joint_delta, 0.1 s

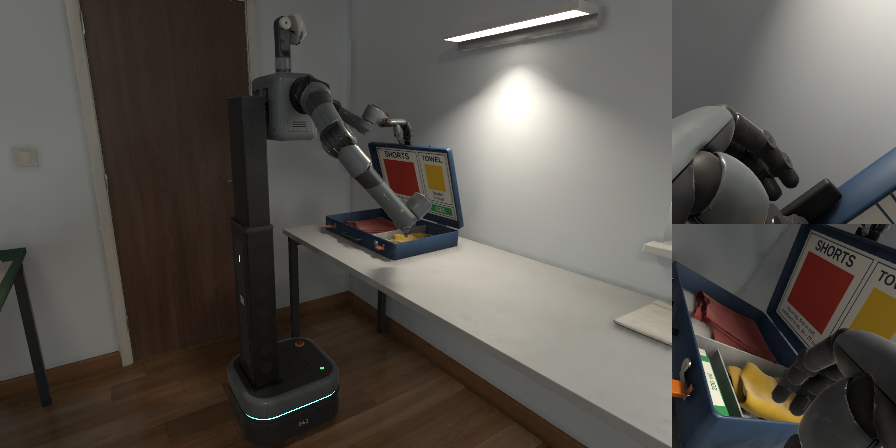R joints -19 61 -23 71 -25 57 50, 361 -405 160, 25 36 -90, 53 73 43, 39, tips 17 19 123, 26 75 125, 6 75 124, -15 75 121. L joints 83 39 -92 104 14 -73 106, 652 -44 473, 49 -2 -87, -87 2 -49, 23, tips 17 -27 124, 25 -66 125, 6 -66 124, -14 -66 121. Torso joints 909. Base. Camera -612 -1503 561, 50 83 -26, 86 -51 0

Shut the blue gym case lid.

R500500500500500500500501t500500500i500500500m500500500r500500500 L492505499527491478506497t500498500i500502500m500501500r500500500 B500500500
